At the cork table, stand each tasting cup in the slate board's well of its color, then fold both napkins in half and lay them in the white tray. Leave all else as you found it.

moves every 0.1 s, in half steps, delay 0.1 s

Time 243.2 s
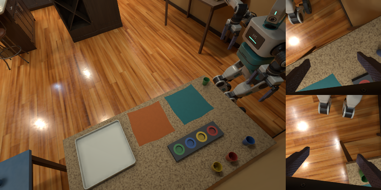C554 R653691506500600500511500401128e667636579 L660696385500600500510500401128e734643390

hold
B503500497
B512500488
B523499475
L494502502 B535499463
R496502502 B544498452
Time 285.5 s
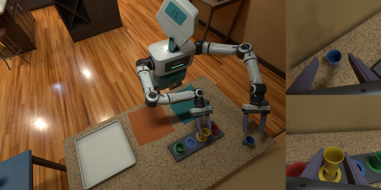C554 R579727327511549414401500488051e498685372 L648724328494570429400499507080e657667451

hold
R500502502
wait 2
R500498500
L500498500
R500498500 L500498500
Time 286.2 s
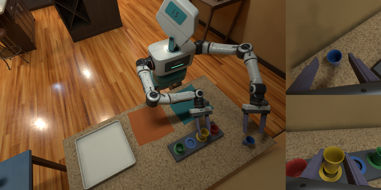C554 R579729328510550414401500489051e499684372 L648724328495570429400500507080e657667451

hold
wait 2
R500516500 L499520486
R502532498 L499542472
R502538498 L496560462502500500500
R500532500500500500517e508504502 L496562460
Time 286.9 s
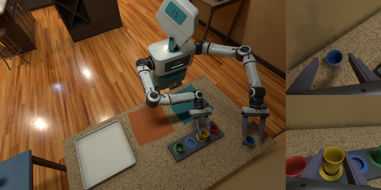C554 R579733327510550414401500489051e499686372 L648730324495571430400500507080e656670447

R500518500e508496502 L497554466
R500506500 L499540476
L499520486
hold
hold
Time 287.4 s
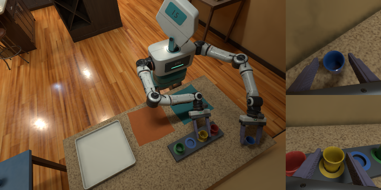C554 R579737327510550414401500489068e500687373 L647740317495571430400500507080e650679439

L502500502500498500466
hold
L500500500500500500500
hold
hold
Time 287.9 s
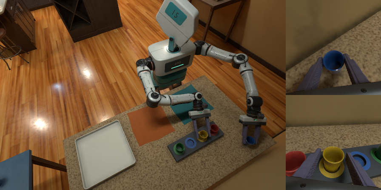C554 R579737327510550414401500489068e500687373 L647740318495571430400500507050e650679439

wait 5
L500502500
L498504500
R500502500
hold
hold
R500472500 L500478500
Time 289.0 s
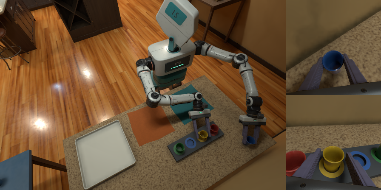C554 R579737327510550414401500489068e500687373 L647740318496571430400500507050e650679439

R498444498500500502512 L498448500
R484424497502496502500 L498414500
R466420494504492504500 L488402501
R435444485508484508500 L456418500500504500500
R411474480512478509500e372470498 L422446499500508500500
